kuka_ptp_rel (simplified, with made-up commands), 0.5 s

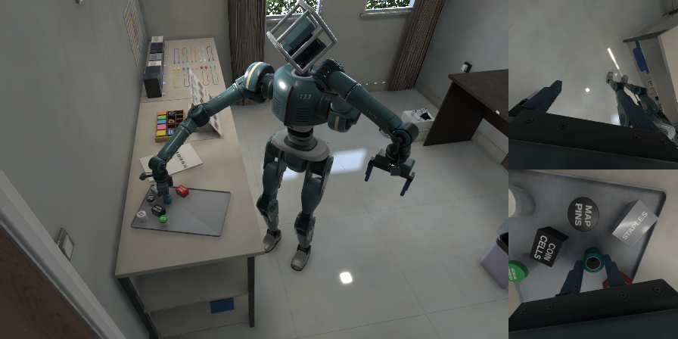R joints 60 36 -72 40 -105 72 45, 562 -401 841, 0 1 -100, -68 -73 0, 38. L joints 140 -10 110 108 44 71 99, 313 475 1216, 0 0 -100, 0 -100 0, 110. Torso joints 500. Base. Camera 1185 533 1984, -61 -41 -68, -56 83 0

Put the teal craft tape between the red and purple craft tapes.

R: PTP_REL {A1 2.99, A2 11.92, A3 0.98, A4 17.87, A5 1.36, A6 7.80, A7 3.20}
R: GRIP(0.0)
L: PTP_REL {A1 0.09, A2 -0.14, A3 -0.04, A4 0.13, A5 -0.03, A6 0.02, A7 -0.02}
